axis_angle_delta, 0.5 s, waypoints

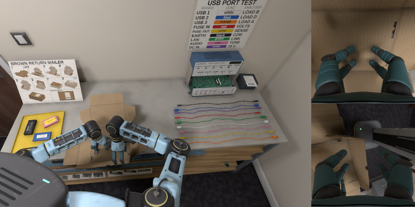R 355 -80 960, -33 1 -94, -94 8 33, 70, tips 19 -43 131, 19 43 131, -19 44 131, -19 -43 131. L 458 46 867, -1 0 -100, -2 100 0, 34, tips 18 25 131, 19 -25 131, -19 -24 131, -19 23 130. Base. Camera 36 -216 1849, 59 -7 -80, -8 -100 3

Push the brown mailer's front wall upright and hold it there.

right position: 2.9 0.4 -7.1; rotation: 0.18 0.10 0.98 4.1; thumb: -0.1 0.0 0.0; index: 0.0 0.0 0.0; middle: 0.0 0.0 0.0; ring: 0.0 0.1 0.0
left position: -0.1 0.2 -1.0; rotation: 0.26 -0.82 0.51 0.4; gripper: 3.3; thumb: -0.1 0.1 0.1; index: 0.0 0.1 0.1; middle: 0.0 -0.3 0.1; ring: 0.0 0.5 0.1
base: 0.0 0.0 0.0
